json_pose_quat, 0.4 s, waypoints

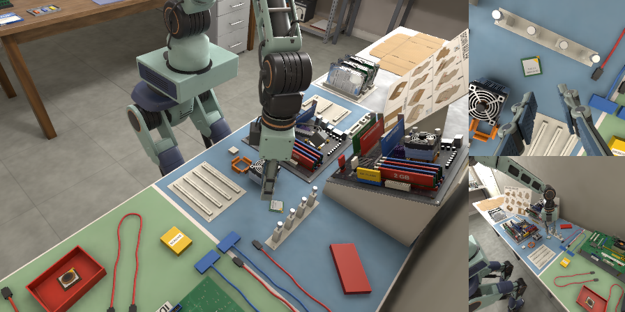R 522 -199 97, 1 0 -100, 63 -78 1, 33. Base. Camera 771 -612 630, -47 55 -69, 73 68 5
{"arm": {"position": [0.522, -0.199, 0.097], "rotation": [0.002, 0.943, 0.332, 0.005], "gripper": 0.033}, "base": [0.000, 0.000, 0.000]}

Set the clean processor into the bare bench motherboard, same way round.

{"arm": {"position": [0.537, -0.162, 0.063], "rotation": [0.000, 0.959, 0.282, 0.001]}}
